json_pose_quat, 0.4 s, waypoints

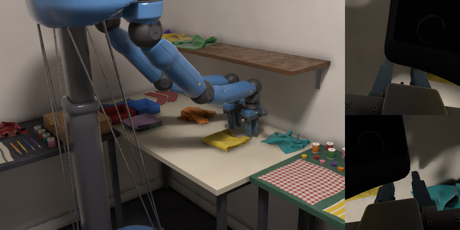R 635 -56 42, 4 8 -100, 98 17 5, 32. L 617 48 41, 6 -6 -100, -98 -18 -5, 32. Base. Camera -405 -1450 766, 39 85 -34, 90 -43 -5
{"right": {"position": [0.635, -0.056, 0.042], "rotation": [0.011, -0.645, -0.763, -0.042], "gripper": 0.032}, "left": {"position": [0.617, 0.048, 0.041], "rotation": [0.001, 0.766, -0.642, 0.043], "gripper": 0.032}, "base": [0.000, 0.000, 0.000]}

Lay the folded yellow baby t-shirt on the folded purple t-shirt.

{"right": {"position": [0.632, -0.057, 0.068], "rotation": [-0.029, -0.644, -0.759, -0.090]}, "left": {"position": [0.613, 0.048, 0.067], "rotation": [-0.046, 0.764, -0.638, 0.083]}}
